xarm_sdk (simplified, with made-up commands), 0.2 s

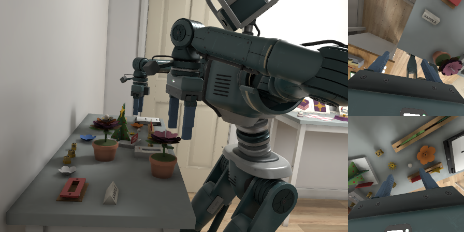R 287 -426 101, 0 0 -100, -44 -90 0, 69. L 334 278 203, 0 0 -100, 2 -100 0, 86. Base. Camera 564 918 367, -31 -93 -20, -95 30 9
right.set_servo_cartesian([287.4, -425.8, 101.2, 179.9, 0.0, -26.0])
right.set_gripper_position(531)
left.set_servo_cartesian([334.2, 278.3, 203.4, 179.9, 0.1, 1.2])
left.set_gripper_position(661)
base.move(0.0, 0.0, 0.0)

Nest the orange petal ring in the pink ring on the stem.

right.set_servo_cartesian([278.2, -470.4, 79.7, 179.8, 0.0, -29.4])
left.set_servo_cartesian([338.4, 300.0, 207.1, 180.4, 0.1, 2.1])
base.move(-0.1, 0.0, 0.0)
